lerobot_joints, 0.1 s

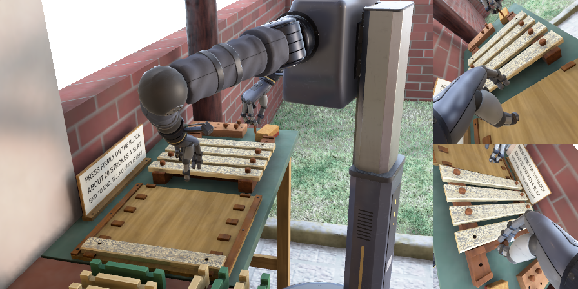R joints 52 66 -86 135 46 -44 18, 343 -137 111, 0 0 -100, 50 86 0, 6, tips 16 35 124, 23 52 124, 6 61 126, -10 42 57, -22 42 51. L joints 75 77 -113 123 89 -29 -38, 347 233 83, 0 0 -100, -29 96 0, 61, tips 15 -9 124, 24 -85 126, 7 -84 125, -10 -40 66, -22 -39 59. Torso joints 774. Base. Camera -424 1211 691, 52 -76 -39, -83 -55 -5
{"right_j1.pos": 52.3, "right_j2.pos": 65.7, "right_j3.pos": -86.1, "right_j4.pos": 135.2, "right_j5.pos": 46.3, "right_j6.pos": -44.1, "right_j7.pos": 17.5, "right_grip.pos": 6, "right_thumb_x.pos": 15.6, "right_thumb_y.pos": 35.2, "right_thumb_z.pos": 123.8, "right_index_x.pos": 23.5, "right_index_y.pos": 51.5, "right_index_z.pos": 124.2, "right_middle_x.pos": 5.9, "right_middle_y.pos": 60.5, "right_middle_z.pos": 125.5, "right_ring_x.pos": -10.1, "right_ring_y.pos": 41.6, "right_ring_z.pos": 56.6, "right_little_x.pos": -21.7, "right_little_y.pos": 41.7, "right_little_z.pos": 51.3, "left_j1.pos": 75.0, "left_j2.pos": 77.0, "left_j3.pos": -112.5, "left_j4.pos": 123.3, "left_j5.pos": 89.4, "left_j6.pos": -28.8, "left_j7.pos": -38.3, "left_grip.pos": 64, "left_thumb_x.pos": 15.1, "left_thumb_y.pos": -8.5, "left_thumb_z.pos": 124.5, "left_index_x.pos": 24.2, "left_index_y.pos": -84.7, "left_index_z.pos": 125.6, "left_middle_x.pos": 6.7, "left_middle_y.pos": -84.3, "left_middle_z.pos": 125.2, "left_ring_x.pos": -9.6, "left_ring_y.pos": -39.9, "left_ring_z.pos": 65.7, "left_little_x.pos": -21.6, "left_little_y.pos": -38.6, "left_little_z.pos": 59.2, "t1.pos": 773.7, "forward.pos": 0.0, "left.pos": 0.0, "turn_left.pos": 0.0}

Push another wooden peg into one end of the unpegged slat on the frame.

{"right_j1.pos": 52.3, "right_j2.pos": 63.7, "right_j3.pos": -88.6, "right_j4.pos": 138.0, "right_j5.pos": 44.8, "right_j6.pos": -45.2, "right_j7.pos": 15.7, "right_grip.pos": 0, "right_thumb_x.pos": 16.6, "right_thumb_y.pos": 54.2, "right_thumb_z.pos": 116.8, "right_index_x.pos": 21.4, "right_index_y.pos": 45.9, "right_index_z.pos": 121.6, "right_middle_x.pos": 5.2, "right_middle_y.pos": 47.3, "right_middle_z.pos": 119.4, "right_ring_x.pos": -10.1, "right_ring_y.pos": 43.6, "right_ring_z.pos": 55.6, "right_little_x.pos": -21.4, "right_little_y.pos": 41.8, "right_little_z.pos": 51.0, "left_j1.pos": 74.4, "left_j2.pos": 84.9, "left_j3.pos": -112.3, "left_j4.pos": 121.3, "left_j5.pos": 102.2, "left_j6.pos": -31.4, "left_j7.pos": -56.4, "left_grip.pos": 64, "left_thumb_x.pos": 15.2, "left_thumb_y.pos": -8.3, "left_thumb_z.pos": 124.5, "left_index_x.pos": 24.2, "left_index_y.pos": -84.0, "left_index_z.pos": 125.6, "left_middle_x.pos": 6.7, "left_middle_y.pos": -84.0, "left_middle_z.pos": 125.3, "left_ring_x.pos": -9.7, "left_ring_y.pos": -39.8, "left_ring_z.pos": 65.7, "left_little_x.pos": -21.3, "left_little_y.pos": -38.9, "left_little_z.pos": 58.5, "t1.pos": 773.0, "forward.pos": 0.0, "left.pos": 0.0, "turn_left.pos": 0.0}
